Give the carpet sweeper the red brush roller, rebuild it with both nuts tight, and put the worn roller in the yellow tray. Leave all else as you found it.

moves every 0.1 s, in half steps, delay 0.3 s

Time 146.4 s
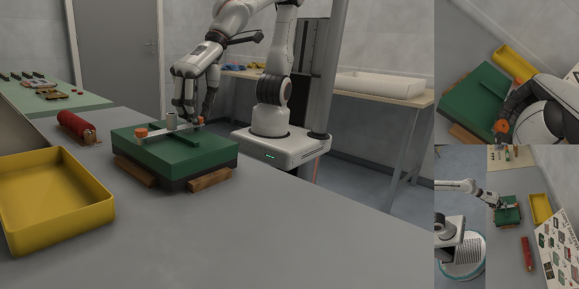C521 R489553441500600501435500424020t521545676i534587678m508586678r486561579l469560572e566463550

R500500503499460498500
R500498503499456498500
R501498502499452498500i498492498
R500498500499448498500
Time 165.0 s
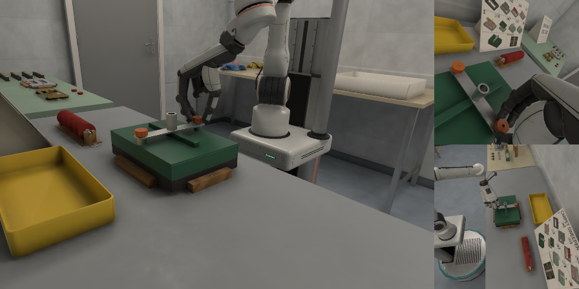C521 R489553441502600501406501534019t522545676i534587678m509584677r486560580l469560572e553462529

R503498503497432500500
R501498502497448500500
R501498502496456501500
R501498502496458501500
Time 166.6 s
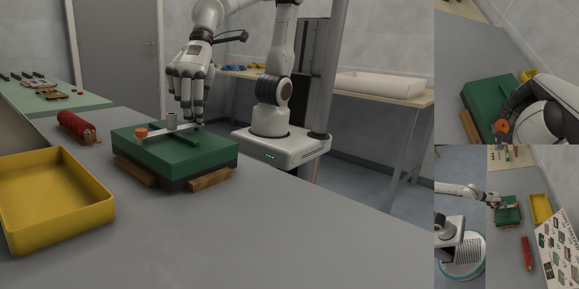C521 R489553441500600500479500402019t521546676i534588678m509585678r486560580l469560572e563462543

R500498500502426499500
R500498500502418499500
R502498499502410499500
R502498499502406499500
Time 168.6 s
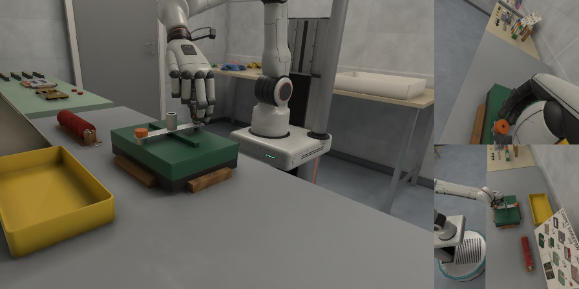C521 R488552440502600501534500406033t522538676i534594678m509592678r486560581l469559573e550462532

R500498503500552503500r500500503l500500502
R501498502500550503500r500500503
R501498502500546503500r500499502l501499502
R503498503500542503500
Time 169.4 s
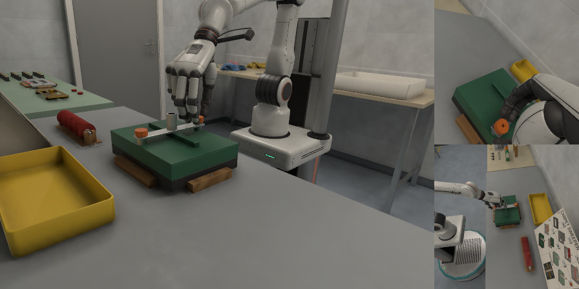C521 R489552441502600500452501412042t521534676i533598677m509598678r486557593l469556583e566462548

R502502499501542502500
R500500500501544502500
R498500501501544502500
R500500500501546502500
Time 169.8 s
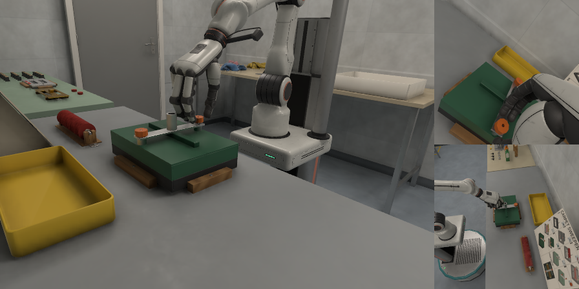C521 R489552441502600500428501431042t521534676i533598677m509598678r486557593l470556584e566463551

R500500500503556500500
R500500500503570500500
R500500500503580500500
R502500499504590499500
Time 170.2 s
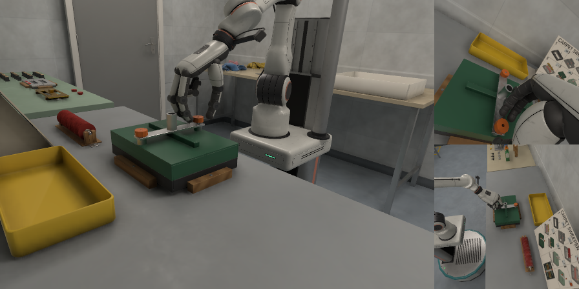C521 R489552441501600499408501460042t521534676i533598677m509598678r486557593l470556584e563462549

R502500499504600499500
R500502497504604499500
R500502497504606499500
R500502497505608496500
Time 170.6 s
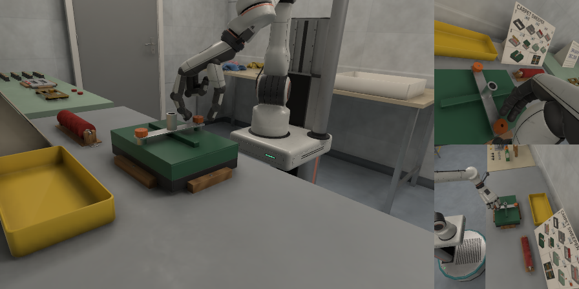C521 R489552441501600498402501519042t521534676i533598677m509598678r486557593l470556584e556461536

R500502500503614497500
R497504500503614497500
R499504498502614496500
R497504500499614496500
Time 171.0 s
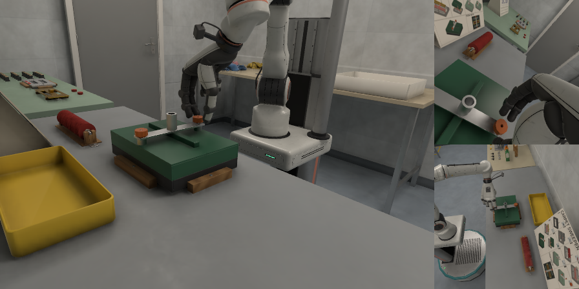C521 R490552440500600499456501590042t521534676i533598677m509598678r486557593l470555584e544468507

R498504501500612497500
R497502503500604497500
R497500503497592497500
R500498503497580497500
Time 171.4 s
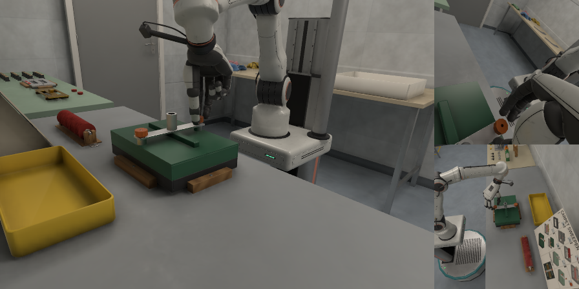C521 R490552440499600499531501595042t521534676i533598677m509598678r486557593l470555584e534474497

R500498503497548497500
hold
hold
hold
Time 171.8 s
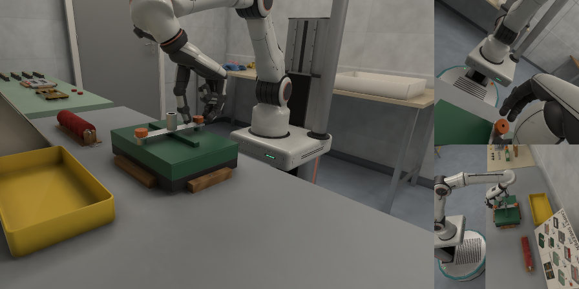C521 R489553440500600501586499551042t521534676i533598677m509598678r486557593l470555584e526476499

Rt500504500i500497500m500496500
R501498502
Rt500504500m500496500
Rt500503500i500497500m500496500
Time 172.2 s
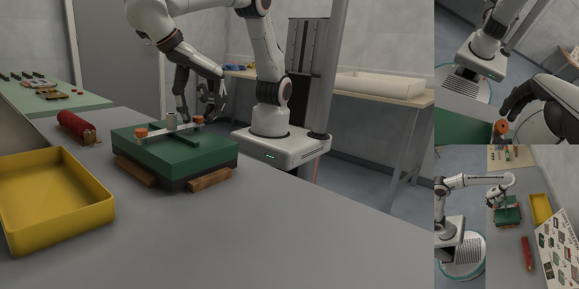C521 R489553440501600500589499546040t521535676i533597677m509597678r486557593l470555584e526476500

Rt500503500m500496500
Rt500503500i500497500m500496500
Rt500504500i500497500m500496500
Rm500496500
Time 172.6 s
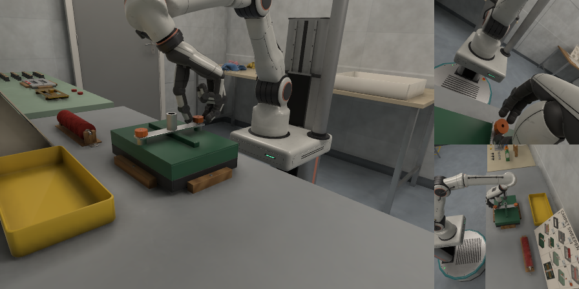C521 R489553440501600500589499546032t522540676i533594677m509592678r486557593l470555584e526476500

Rt499504500i500497500m500495500
Rt500499500i500497500m500495500
Ri500497501m500501500
Ri500500501
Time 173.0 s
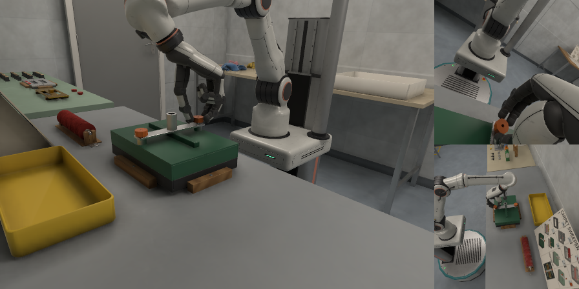C521 R489553440501600500589499546025t522543677i533591677m509587678r486557593l470555584e526476500

Rt500506499i500500499m500497499
Rt500510498i500498498m500494498r500500496l500500497
R500498503500482500500t500507499i500499499m500495499l501500496
R501498504498448501500t500506499i500498500r500500496
R501498504498422501500t501508498m500495498r500500496l501501496
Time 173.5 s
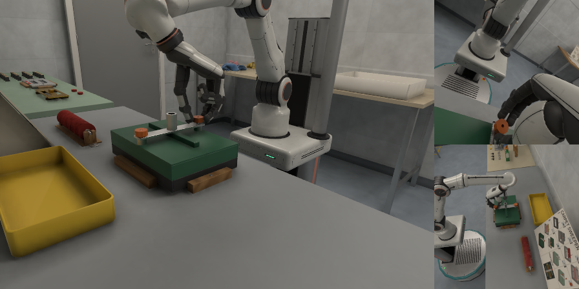C521 R489553440501600500589499546024t522543676i533589678m509587678r486557593l470555584e526476500

R501500504501404502500t500509497i499497499m500494497r500500496
R503500503503392503500t500511497i499497499r500501496l500501497
R501498504503386503500t500512497i499496499m499493498r500501496l500501497
R501498504501384502500r499501496l500501497
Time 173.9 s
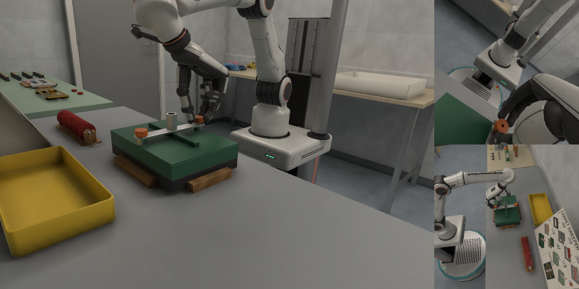C521 R489553440501600498568500573022t522544677i534589678m509585678r486557588l470556579e528476498

R499498506501384502500m500494498r499501496l500501497
R499498506500388503500
R501498504500390503500r500502498l500501498
R501498504500392503500
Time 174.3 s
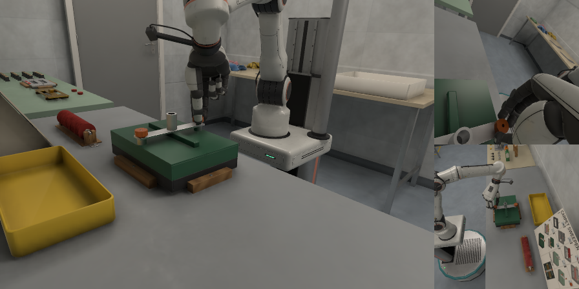C521 R490553440502600499489501599020t522545676i533588677m508584678r486558583l470558575e540471501

R498498504497394503500
R498500504496400501500r499502499
R500498503496406501500
R500498503496414501500
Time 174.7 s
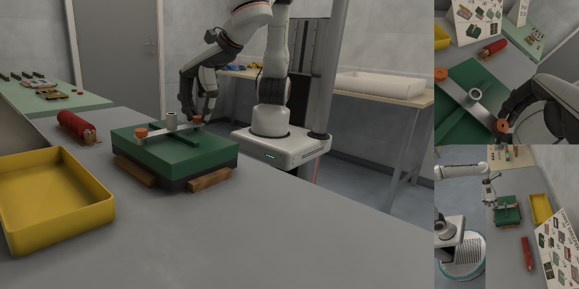C521 R490553441502600502412501548020t522545676i533588677m509584678r486560580l469559572e553462527

R500500503496418501500
R501500502496432501500
R501498502496448501500
R500498500496456498500
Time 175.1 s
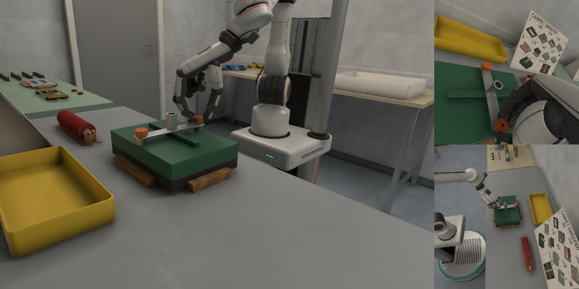C521 R489553441501600502401501486020t522545676i533589678m509584678r485561579l469559572e559462543

R500500500497458497500
R501500502496460498500
R501498502496460498500
R500498500499460498500
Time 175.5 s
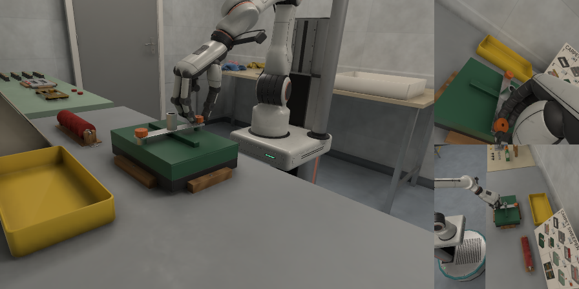C521 R489553441500600501418501443019t522546676i533589678m509585678r485561579l469559572e564463550

R500500500499462498500
R501500502497462497500
R501498502497460497500
R502498499500460497500t499509497m500493497
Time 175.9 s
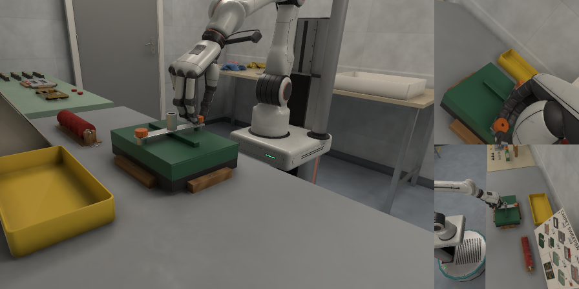C521 R488553441499600501443501418019t522546676i533589678m509585678r485561579l469559572e566463549

R502500499500456497500
R503498500499450498500
R501498502499446498500
R501498502500446497500
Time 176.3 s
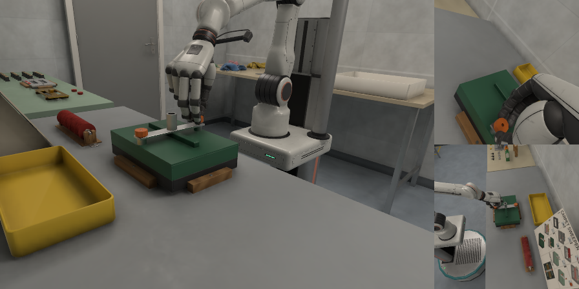C521 R488553441499600501471500404020t521546676i533589678m509585678r485561579l469559572e563462544

R501498502500440497500
R503498500500428497500
R500500500500420497500
R500502500503412497500
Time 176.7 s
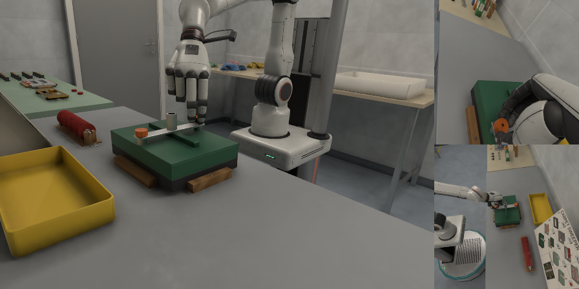C521 R488552441499600500506500400019t521546676i533589678m509585678r485561579l469559572e558461538

R501502502503404497500
R501500502503420497500
R501500502503460497500t502510498
R500496503
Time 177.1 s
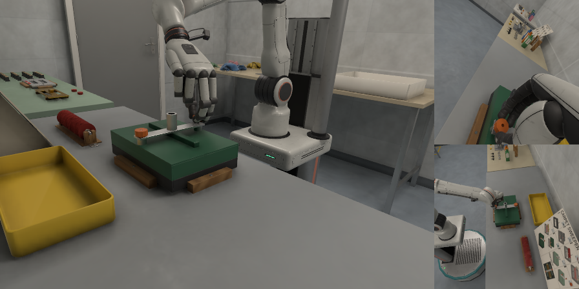C521 R488552440499600498562499421019t520546676i533589678m509584678r485561579l469559572e543463527

R500492503
R500486503
R500480503
R501474504
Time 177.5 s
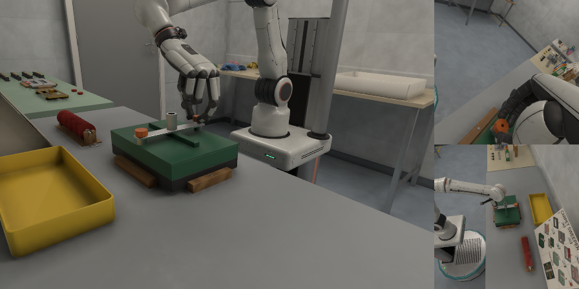C521 R488552440500600498586499449020t521545676i533589678m509584678r485561579l469559572e534466519

R501470504t500509498i500497499m499495498
R501474502t500507498i500498499m499496498
R500486500
hold
